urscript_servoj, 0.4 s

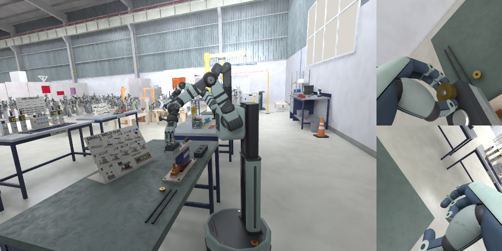R joints 158 53 44 87 75 -13 -52, 509 -409 314, 0 0 -100, 98 -20 0, 26, tips 13 13 91, 13 66 91, 5 37 62, -8 34 55. L joints 158 5 5 108 53 -30 45, 465 358 226, 0 1 -100, -20 -98 -1, 22, tips 14 -21 104, 20 -56 106, 5 -56 105, -8 -34 51. Torso joints 721. Base. Camera 392 1399 518, -3 -98 -19, -100 5 -6
servoj([2.7640, 0.9334, 0.7695, 1.5267, 1.3038, -0.2256, -0.9107]) # right
rq_move(173) # right
set_thumb([0.013, 0.013, 0.091]) # right
set_index([0.013, 0.066, 0.091]) # right
set_middle([0.005, 0.037, 0.062]) # right
set_ring([-0.008, 0.034, 0.055]) # right
servoj([2.7619, 0.0948, 0.0929, 1.8904, 0.9192, -0.5162, 0.7938]) # left
rq_move(185) # left
set_thumb([0.014, -0.021, 0.104]) # left
set_index([0.020, -0.056, 0.106]) # left
set_middle([0.005, -0.056, 0.105]) # left
set_ring([-0.008, -0.034, 0.051]) # left
set_torso([0.721])
set_base([0.000, 0.000, 0.0000])

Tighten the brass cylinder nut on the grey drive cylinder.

servoj([2.7612, 0.9313, 0.7683, 1.5196, 1.3016, -0.2276, -0.9147]) # right
set_thumb([0.013, 0.012, 0.091]) # right
set_ring([-0.008, 0.034, 0.056]) # right
servoj([2.9628, 0.2985, 0.0245, 2.0883, 0.6628, -0.1963, 0.2433]) # left
rq_move(232) # left
set_thumb([0.013, -0.034, 0.100]) # left
set_index([0.019, -0.049, 0.103]) # left
set_middle([0.005, -0.050, 0.103]) # left
set_ring([-0.008, -0.034, 0.048]) # left
set_torso([0.720])
set_base([0.000, 0.000, 0.0004])
